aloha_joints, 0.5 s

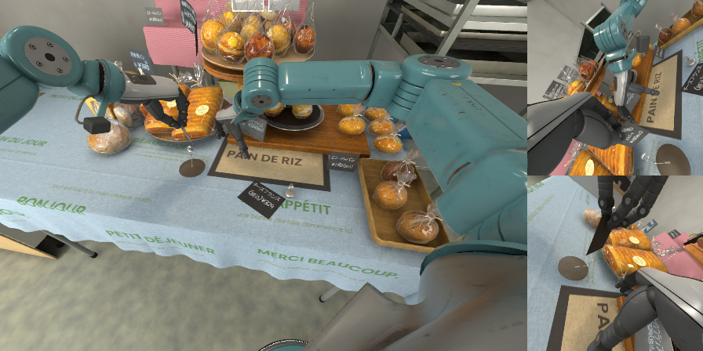R joints 108 53 -89 107 59 -65 53, 637 -221 58, 0 0 -100, 99 14 0, 96, tips 15 -12 123, 21 106 124, 4 106 125. L joints 110 5 -77 60 101 -53 -37, 668 -112 155, 22 -20 -96, -9 97 -22, 0, tips 15 -40 125, 20 -51 126, 4 -53 125. Torso joints 94. Camera 238 -45 418, 53 -38 -76, -58 -82 0
[1.926, 0.083, -1.347, 1.050, 1.762, -0.917, -0.647, 0.00, 0.015, -0.040, 0.125, 0.020, -0.051, 0.126, 0.004, -0.053, 0.125, 1.886, 0.918, -1.560, 1.873, 1.032, -1.127, 0.932, 1.00, 0.015, -0.012, 0.123, 0.021, 0.106, 0.124, 0.004, 0.106, 0.125, 0.094]

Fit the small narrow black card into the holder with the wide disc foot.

[2.045, -0.127, -1.553, 0.891, 1.510, -0.920, -0.297, 0.00, 0.016, -0.050, 0.121, 0.020, -0.045, 0.123, 0.004, -0.051, 0.124, 1.886, 0.918, -1.560, 1.873, 1.033, -1.126, 0.932, 1.00, 0.015, -0.012, 0.123, 0.021, 0.106, 0.124, 0.004, 0.106, 0.125, 0.094]
